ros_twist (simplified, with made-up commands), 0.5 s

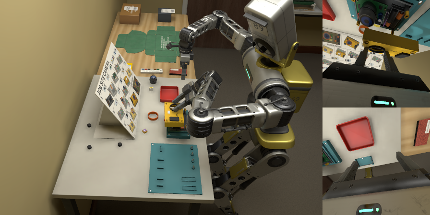R 362 -270 124, 1 0 -100, 1 -100 0, 110. L 406 25 135, 70 3 -71, -3 100 0, 45. Base. Camera 476 947 942, 0 -75 -67, -100 -3 4

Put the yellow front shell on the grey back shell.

right_twist: {linear: {x: 0.000, y: 0.000, z: 0.000}, angular: {x: 0.00, y: 0.00, z: 0.00}}
right_gripper: {position: 0.110}
left_twist: {linear: {x: -0.047, y: -0.070, z: -0.050}, angular: {x: 0.00, y: 0.00, z: -0.03}}
left_gripper: {position: 0.035}
cmd_vel: {linear: {x: 0.000, y: 0.000}, angular: {z: 0.000}}
